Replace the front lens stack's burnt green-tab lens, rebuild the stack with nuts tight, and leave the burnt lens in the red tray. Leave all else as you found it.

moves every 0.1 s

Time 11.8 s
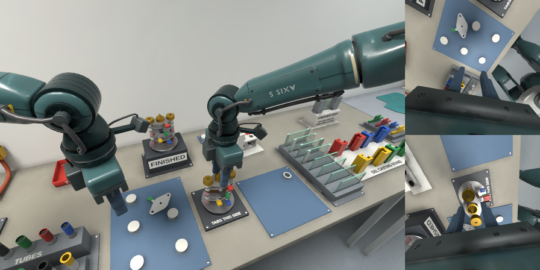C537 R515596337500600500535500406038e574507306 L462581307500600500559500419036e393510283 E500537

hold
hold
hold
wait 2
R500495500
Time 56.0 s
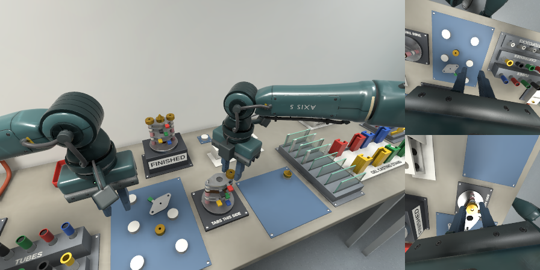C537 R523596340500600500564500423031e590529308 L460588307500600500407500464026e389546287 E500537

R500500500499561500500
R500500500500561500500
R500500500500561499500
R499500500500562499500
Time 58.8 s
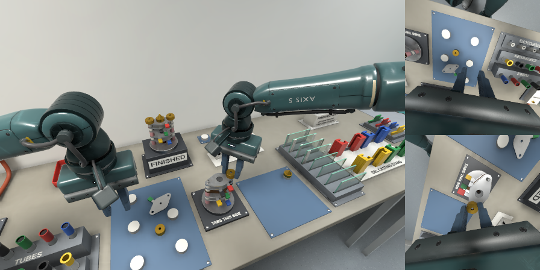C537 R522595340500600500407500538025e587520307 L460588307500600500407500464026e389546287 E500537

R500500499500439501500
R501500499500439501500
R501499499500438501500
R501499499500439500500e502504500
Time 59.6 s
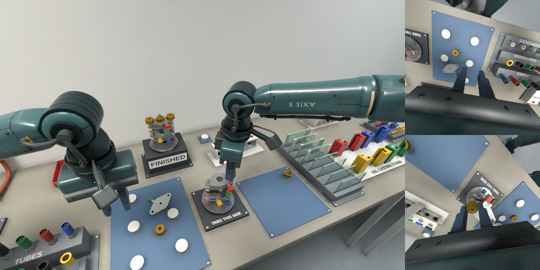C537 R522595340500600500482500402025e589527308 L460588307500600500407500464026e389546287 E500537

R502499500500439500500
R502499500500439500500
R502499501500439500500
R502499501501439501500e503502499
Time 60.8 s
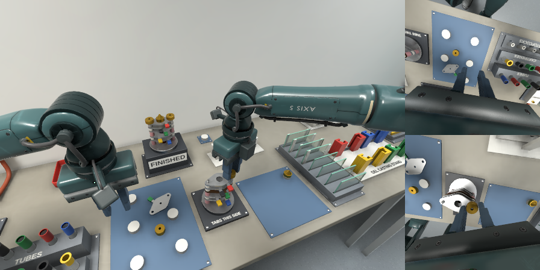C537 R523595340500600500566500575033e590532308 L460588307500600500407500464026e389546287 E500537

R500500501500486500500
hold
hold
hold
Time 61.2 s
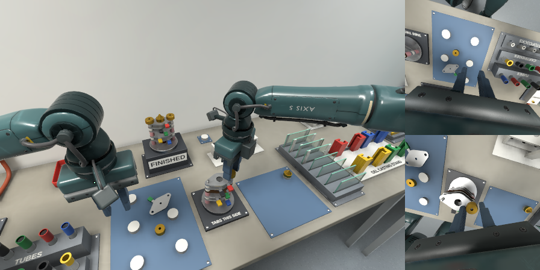C537 R522595340500600500562500578031e590532308 L460588307500600500407500464026e389546287 E500537

R500500500500525500500
R500500500500549500500e501495499
R500500500500560500500
R500499500500561500500
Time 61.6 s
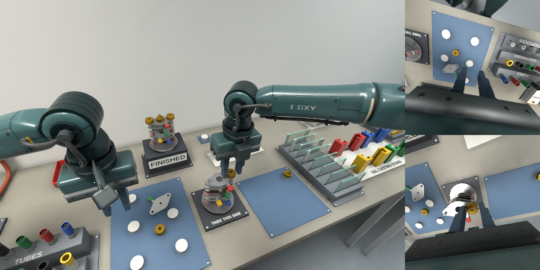C537 R522595340500600500597500523031e590531308 L460588307500600500407500464026e389546287 E500537

R500500499499562500500
R500500500499561500500e498494500
R500500500499561499500
R500499500500561499500
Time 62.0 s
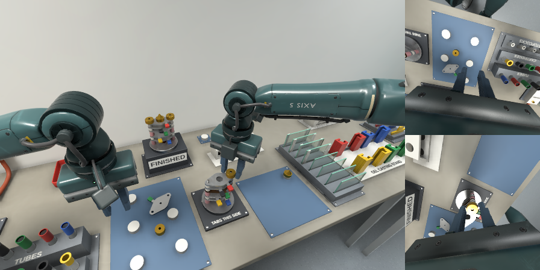C537 R522595340500600500579500439031e590529308 L460588307500600500407500464026e389546287 E500537

R500500500500561500500
R500500500500561500500
R500500500500562500500e498494500
R500500500500561500500
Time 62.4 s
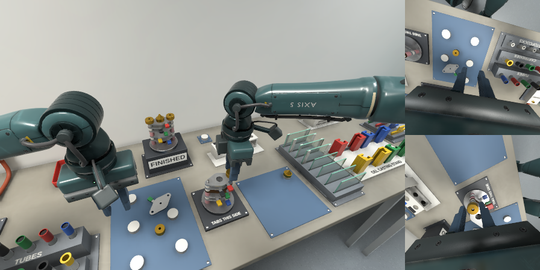C537 R523595340500600500502500400031e590527308 L460588307500600500407500464026e389546287 E500537

R500500500499561500500
R500501500499561500500
R500500500500562499500e496492500
R500500499500561499500
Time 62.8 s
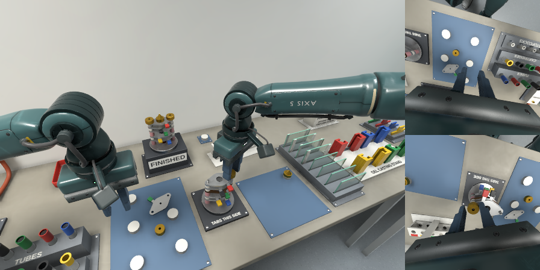C537 R523595340500600500424500435031e589525307 L460588307500600500407500464026e389546287 E500537

R500499500500561499500
R500500500499561500500
R500500500500562500500e498492499
R500500500500562499500
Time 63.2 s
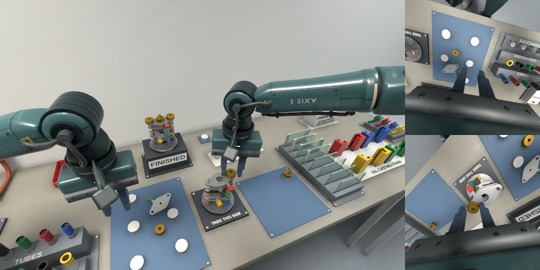C537 R523595340500600500402500518031e588522307 L460588307500600500407500464026e389546287 E500537

R500500500499561499500
R500500500499561500500
R500500500500561500500e496491499
R500500500500562499500
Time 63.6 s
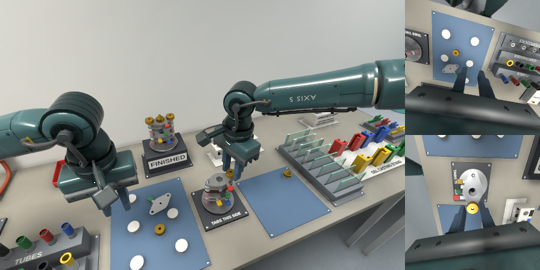C537 R522595340500600500451500587031e587519307 L460588307500600500407500464026e389546287 E500537

R500500500500562499500
R500500500499557500490
R500500500500536500500
R500500500500514500500
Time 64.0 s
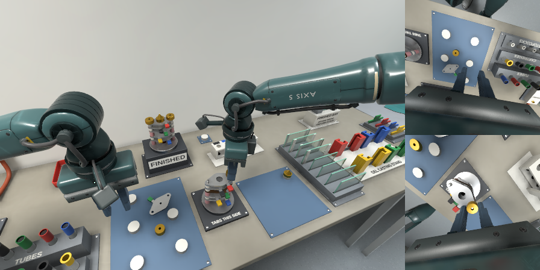C537 R522595340500600500515500599026e586516306 L460588307500600500407500464026e389546287 E500537

hold
R500500500500496500500
R500500500500475500500
R500500500500453500500e501504501
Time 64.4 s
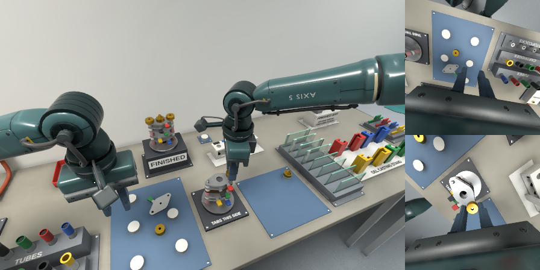C537 R523595340500600500492500600025e586517306 L460588307500600500407500464026e389546287 E500537

R500500500500442501500
R500500500500439501500
R500500500501439501500
R500500500501438501500
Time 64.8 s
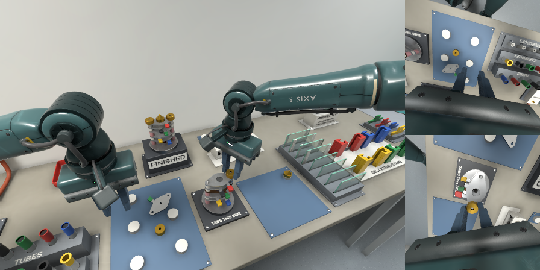C537 R522595340500600500418500557025e587520307 L460588307500600500407500464026e389546287 E500537

R500500500501438500500
R500500499500439500500
R501500499500439501500e502504500
R501500499500439501500
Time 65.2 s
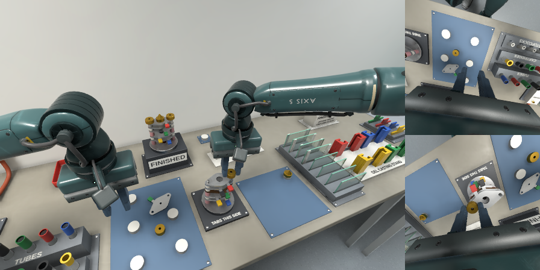C537 R522595340500600500404500473025e588523307 L460588307500600500407500464026e389546287 E500537

R501500499500439500500
R501500499500439500500
R502500500500439500500
R502500500500439500500
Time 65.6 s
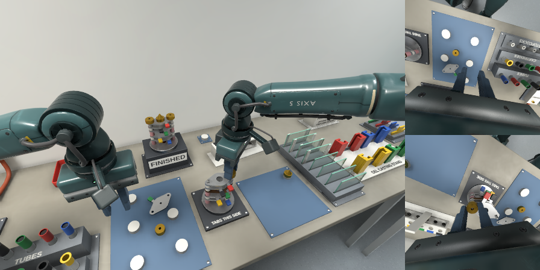C537 R522595340500600500460500408025e589526308 L460588307500600500407500464026e389546287 E500537

R502500500500438500500e502503500
R502500500500439500500
R502500500500439500500
R502500501501438500500
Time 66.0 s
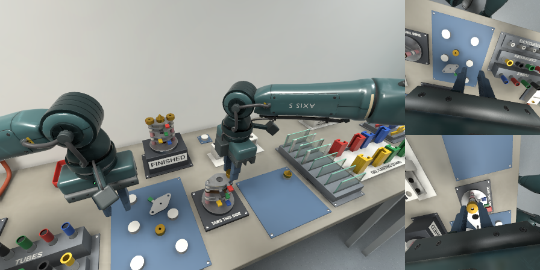C537 R522595340500600500546500411025e590528308 L460588307500600500407500464026e389546287 E500537

R502500501501439500500
R502499501501439500500e500501500
R502499501500439500500
R502499501500439501500
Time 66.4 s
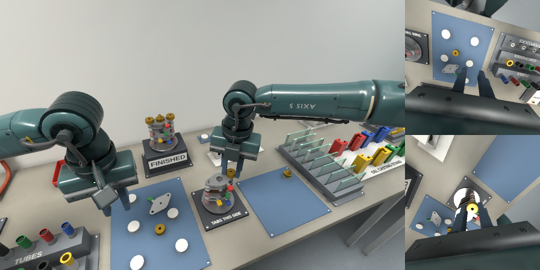C537 R522595340500600499598500480025e590529308 L460588307500600500407500464026e389546287 E500537

R501499502501439501500
R501499502501439501500
R501499502501438500500e500500500
R501499502501442500510
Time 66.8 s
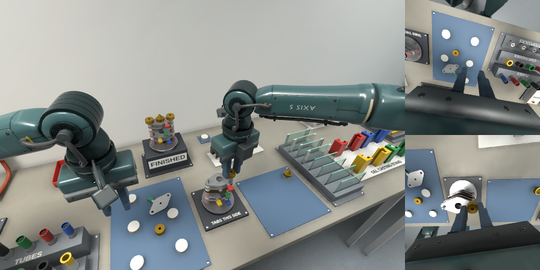C537 R522595340500600499578500563025e590531308 L460588307500600500407500464026e389546287 E500537

R501500501501463500506
hold
R500500500500498500500
hold
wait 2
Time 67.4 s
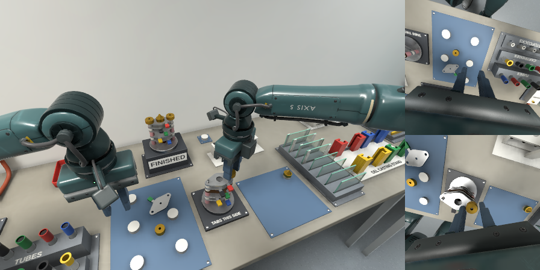C537 R523595340500600500562500578031e590532308 L460588307500600500407500464026e389546287 E500537

R500500500500525500500
R500500500500549500500
R500500500500560500500
R500500500500561500500e498493500
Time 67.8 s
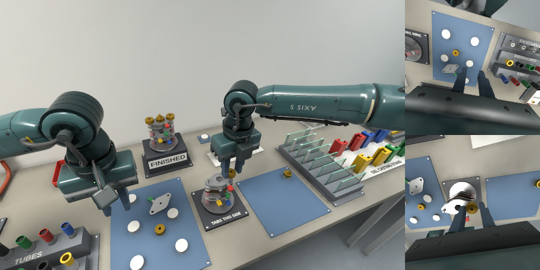C537 R523595340500600500594500534031e591531308 L460588307500600500407500464026e389546287 E500537

R500500500499562500500
R499500500499561500500
R500500500499561500500
R500500500500562499500
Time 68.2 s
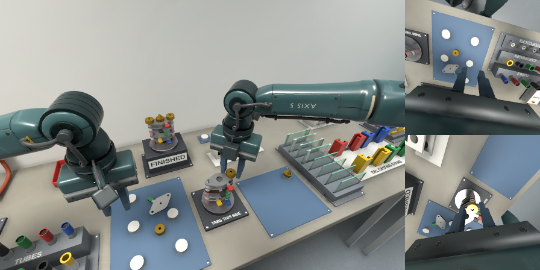C537 R522595340499600500586500448031e590529308 L460588307500600500407500464026e389546287 E500537

R500500500500562499500
R500500500500561500500e498493500
R500501500500561500500
R500500500500561500500
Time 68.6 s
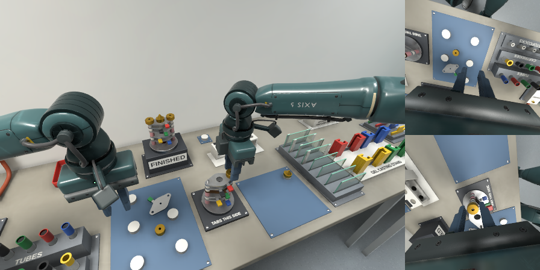C537 R522595340500600500514501401031e590527308 L460588307500600500407500464026e389546287 E500537

R500500500499561500500
R500500500499562500500
R500500500500562499500e496492500
R500500500500561499500
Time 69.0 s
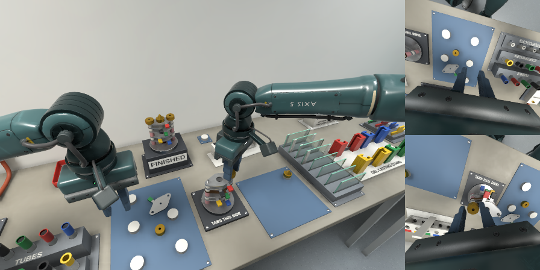C537 R523595340500600500432500427031e589525307 L460588307500600500407500464026e389546287 E500537

R500500500500561500500
R500501500499561500500
R500500500499561499500e497491499
R500500500500561499500
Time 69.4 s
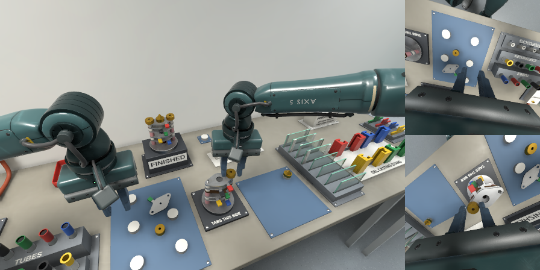C537 R522595340500600500400500506031e588523307 L460588307500600500407500464026e389546287 E500537

R500500500500562499500
R500500500500561500500
R500500500500561500500
R500500499499562500500e495490499
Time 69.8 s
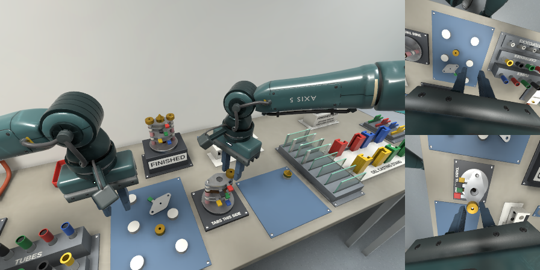C537 R523595340500600500442500581031e587520307 L460588307500600500407500464026e389546287 E500537

R500500499499562499500
R500500500500557499490
R500500500500537500500
R500500500
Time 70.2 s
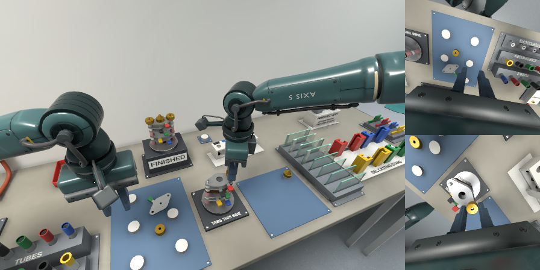C537 R523595340500600500513500599026e585516306 L460588307500600500407500464026e389546287 E500537

hold
R500500500500496500500
R500500500500475500500
R500500500500453500500
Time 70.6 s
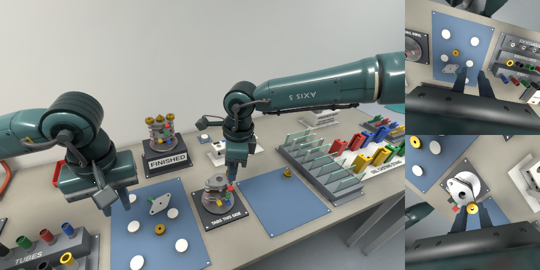C537 R523595340500600500502500600025e586516306 L460588307500600500407500464026e389546287 E500537

R500500500500441500500
R500499500500439501500
R500499500500439501500
R500499500500439501500e501505501
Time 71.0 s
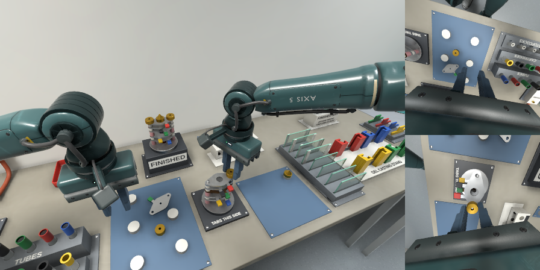C537 R523595340500600500425500566025e587521307 L460588307500600500407500464026e389546287 E500537

R500499499501438500500
R500499499501438501500
R501499499500438501500
R501500500500439500500
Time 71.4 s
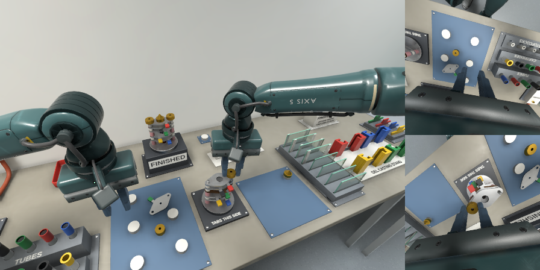C537 R522595340500600500401500483025e588523307 L460588307500600500407500464026e389546287 E500537

R501500500501439500500
R501500500501439500500e502504500
R501499500500439500500
R501499500500438500500
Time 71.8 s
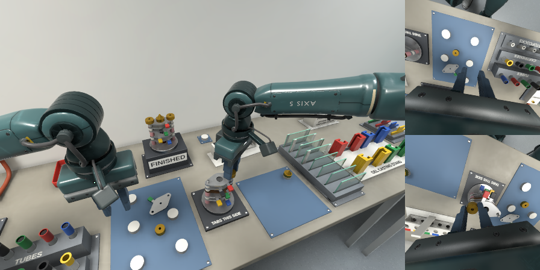C537 R522595340500600500450500413025e589526308 L460588307500600500407500464026e389546287 E500537

R501499500500438500500
R501499500500439501500e501502500
R502499501500439501500
R502499501501439500500
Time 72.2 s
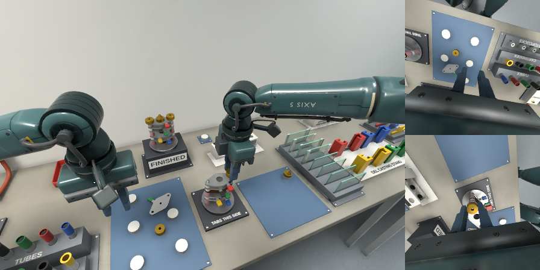C537 R522595340499600500536500407025e590528308 L460588307500600500407500464026e389546287 E500537

R502499501501439500500
R501499501501439500500
R501499501501439500500
R501499501501439500500e500500500
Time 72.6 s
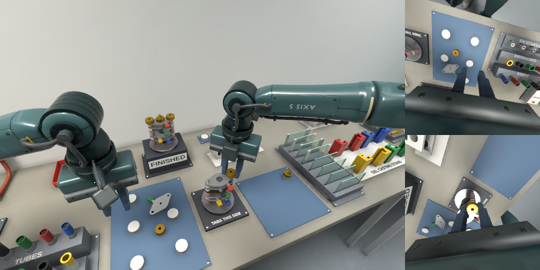C537 R522595340500600500595500469025e590530308 L460588307500600500407500464026e389546287 E500537

R501499501501439501500
R501499501500438501500
R501499501500439501500
R501499501501443500510
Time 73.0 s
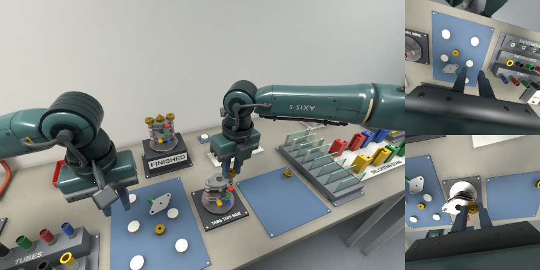C537 R522595340500600499584501554025e590532308 L460588307500600500407500464026e389546287 E500537

R501499501501463500506
hold
hold
hold
hold
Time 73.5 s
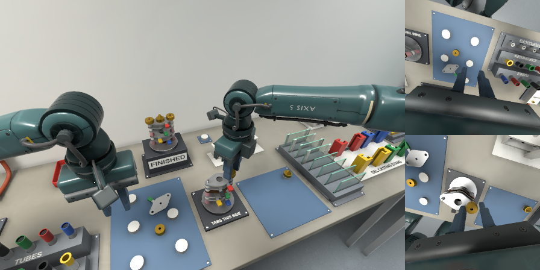C537 R523595340500600500562500578031e590532308 L460588307500600500407500464026e389546287 E500537

R500500500500523500500
R500500500500546500500e499495500
R500500500500557500500
R500500500500558500500
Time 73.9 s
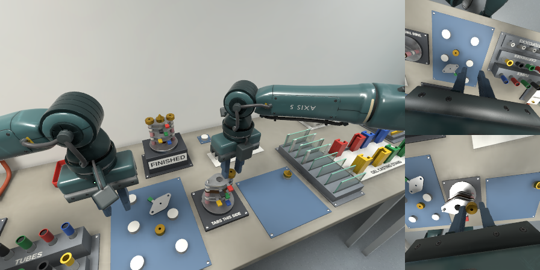C537 R523595340500600500593500536031e590531308 L460588307500600500407500464026e389546287 E500537

R500501500499558500500
R500500500499558500500e498494500
R500500500500557500500
R500499500500557499500
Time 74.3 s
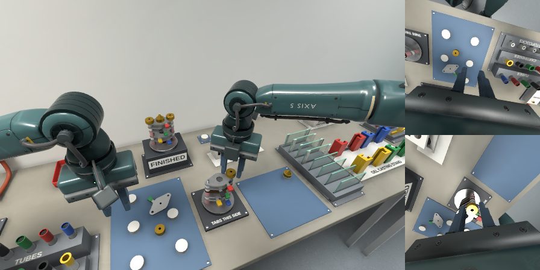C537 R522595340500600500589500455031e590529308 L460588307500600500407500464026e389546287 E500537

R500500500499558499500
R500500500500558500500
R500500500500558500500
R500500500500558500500e500494499
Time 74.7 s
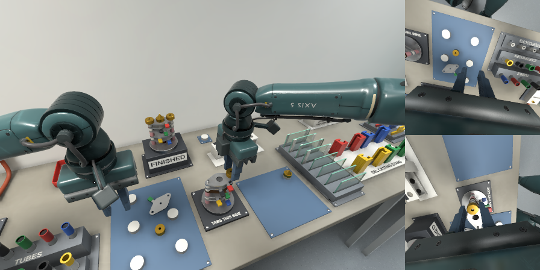C537 R523595340500600500526500404031e590528308 L460588307500600500407500464026e389546287 E500537

R499500500500557500500
R500500500500557499500
R500500499499558500500
R500500500499558500500e499493499
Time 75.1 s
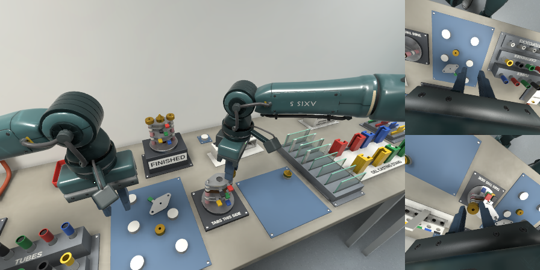C537 R522595340500600500446500416031e589526307 L460588307500600500407500464026e389546287 E500537

R500500500500558499500
R500500500500558499500
R500500500500558500500
R500500500500558500500
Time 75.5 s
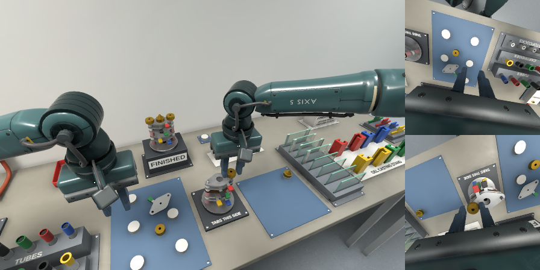C537 R523595340500600500401500484031e589523307 L460588307500600500407500464026e389546287 E500537

R500500500499557499500e497491499
R500500500499554499490
R500500500500535500500
hold
